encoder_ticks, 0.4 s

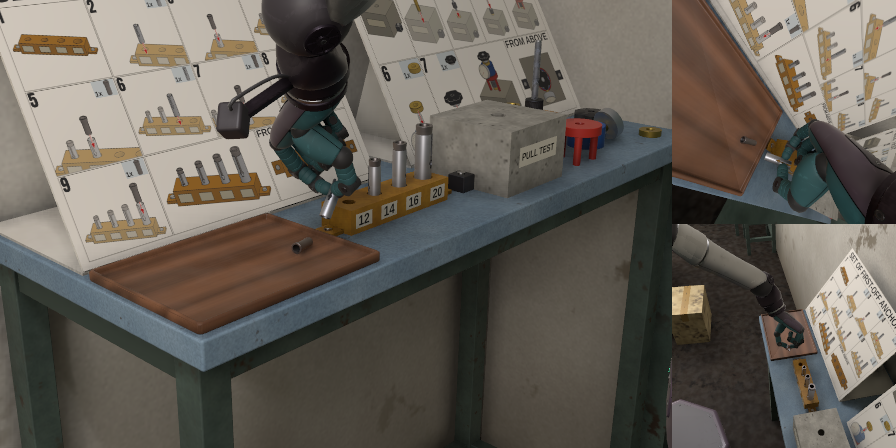R joints 23 36 21 103 107 -46 -120, 529 -169 54, -34 -40 -85, 89 -42 -16, 1, tips 18 34 106, 19 56 108, 7 45 63, -10 43 56, -22 42 51. Torso joints 647. Camera 87 649 364, 45 -82 -34, -88 -48 0
2310,2454,2286,3218,3264,1520,686,1,18,34,106,19,56,108,7,45,63,-10,43,56,-22,42,51,647

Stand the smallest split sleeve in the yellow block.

2319,2419,2249,3322,2929,1673,584,0,18,40,104,20,50,105,7,45,63,-10,43,56,-22,42,51,647
